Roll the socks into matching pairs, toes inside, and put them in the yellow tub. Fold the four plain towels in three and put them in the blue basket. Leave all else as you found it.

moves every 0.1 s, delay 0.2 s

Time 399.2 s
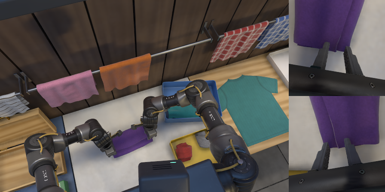C565 R505814330496599483459514590032e560714350 L457814308515598492540486410032e398716292

R500500500500500500495 L500500500500500500495
hold
R500500499
hold
hold
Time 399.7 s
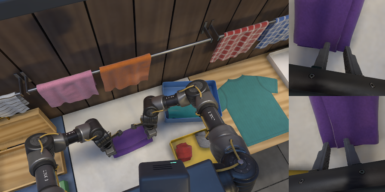C565 R505814330496598483459514590030e560714350 L457814308515598491540486410030e398716292

hold
R500502500501500500500 L500502500
R500504500 L500504500501500501500
R500507500501500500500 L500507500
R500508500502500500500 L500508500501500501500
R500509500 L500509500501500501500
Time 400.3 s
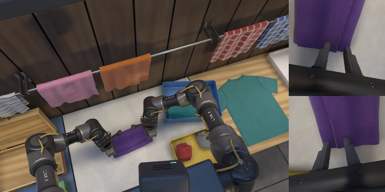C565 R506815330496599484459514590030e560715350 L457815308515599492541486410030e399717292

R500509500502500500500 L500508500502500502500
R500508500 L500507499
R500506500 L500506499
R500503500501500500500
hold
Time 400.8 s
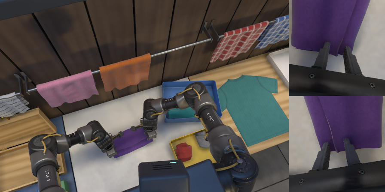C565 R506819330496599486459511591030e559717349 L457819308512599494541489409030e400719291

R500500500
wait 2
R500500501500500500497 L500500501500500500497
R500500501500500500490 L500500501500500500490
R499500502 L499500502500500500490
R499500502500500500497 L499500502500500500490
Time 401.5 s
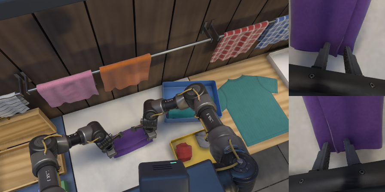C565 R506820330496599487459510591022e559718348 L457820308512599494541489409030e401720291

R499500503 L499500503500500500497
R499500503500500500493 L499500503500500500491
R498500503e496496501 L498500503
R498500503500500500497 L498500503500500500497
R498500503 L498500504
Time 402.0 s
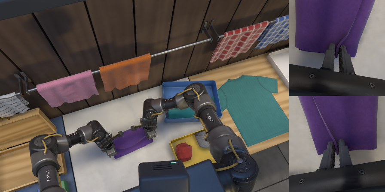C565 R505820331496599487459510591009e558717349 L457820310512599494541490409010e401719291

R499500503 L499501503500500500495
R499500503 L499500503
R499500503 L499500502
hold
hold
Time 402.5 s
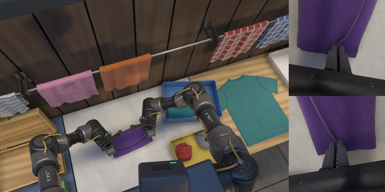C565 R504820333496599487459510591004e557716349 L456820311512599494541489409003e401719292

hold
L500500501
hold
hold
hold
hold
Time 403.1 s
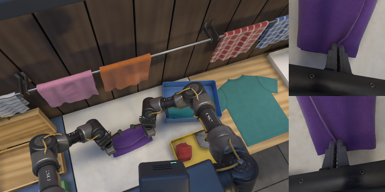C565 R504820333496599487459510591004e557716349 L456820312512599494541490409003e401719292

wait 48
R499493502501500501500 L499493502502500500500
R498486505503500502500 L498486504503500501500
R497477507504500503500 L496477507505500501500e491484504
R496471508505500504500 L496471509507500501500
R496466509506501505500 L495466511508500501500
R495463510507501506500 L495463511508500502500
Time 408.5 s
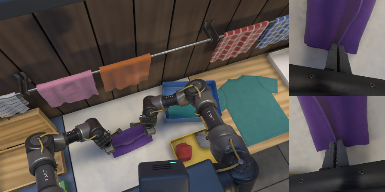C565 R503812336492599492459504591004e560711352 L455812314511599501541496409003e397713293

R495460511507501506500 L494459513509501502500
R494456512507500506500e508472510 L494456514509502502500
R493451515508501506500e508467511 L493451517510502501500
R492447516508501506500e507465510 L492448519510502501500
R492446516508502506500e505465508 L491447519510502502500
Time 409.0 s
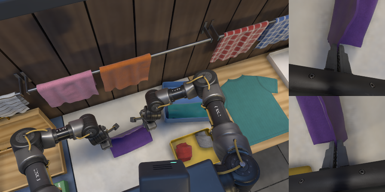C565 R501793341483599504460490591004e565702356 L452793320509599515539510409003e392704293

R493445517509501506500 L491445520510502502500
R493446517509501506500 L491446520510502502500e494458503
R492446518509501506500 L491445521511502502500
R491446518509501505500 L491445521511502503500
R491447519509501505495 L490447521511502503500e497452499
